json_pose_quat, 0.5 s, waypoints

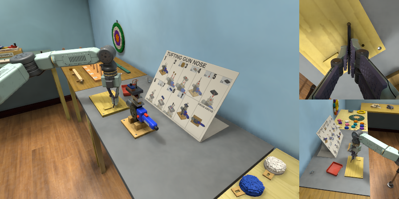R 731 127 44, 4 2 -100, 81 -59 2, 4. Base. Camera 462 -591 476, 49 72 -49, 83 -56 0
{"arm": {"position": [0.731, 0.127, 0.044], "rotation": [0.000, -0.892, -0.451, -0.024], "gripper": 0.004}, "base": [0.000, 0.000, 0.000]}

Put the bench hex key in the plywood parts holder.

{"arm": {"position": [0.731, 0.128, 0.041], "gripper": 0.019}}
